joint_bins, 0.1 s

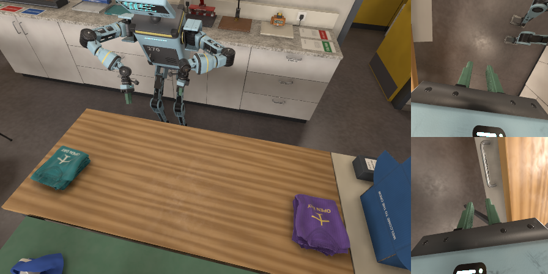R joints 128 28 -126 112 46 -50 14, 543 -97 819, 52 17 -84, 85 0 53, 27. L joints 110 62 -84 120 90 -84 -33, 439 257 896, 1 -14 -99, -100 1 -1, 30. Torso joints 389. Base. Camera 1669 655 1865, -66 -11 -74, -21 98 4

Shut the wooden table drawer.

135 137 127 136 140 128 119 62 128 128 128 128 128 128 128 69 128 128 128 128
